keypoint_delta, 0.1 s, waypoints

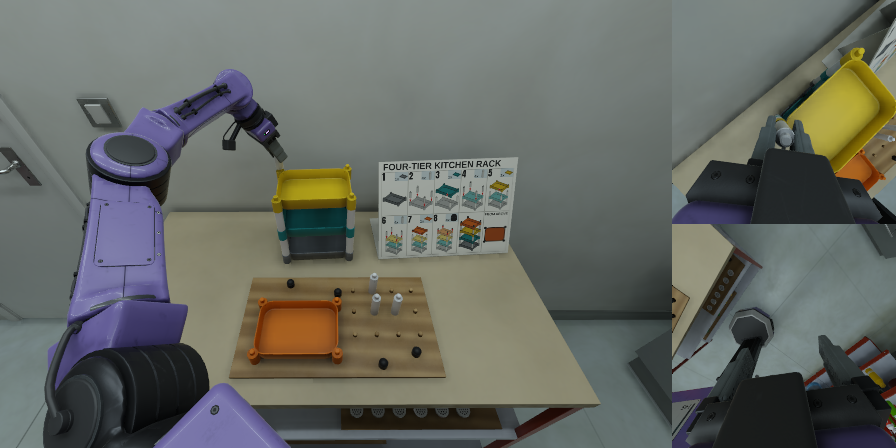R 556 259 -104, 0 100 0, 79 0 -61, 94. L -161 432 735, 34 90 27, 65 -1 -76, 24. Base. Head 38 44. Camera 734, 0 69 72, 100 0 0

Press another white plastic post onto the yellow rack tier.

R500500500 L502520502484500519515499483 B501500501 E499500
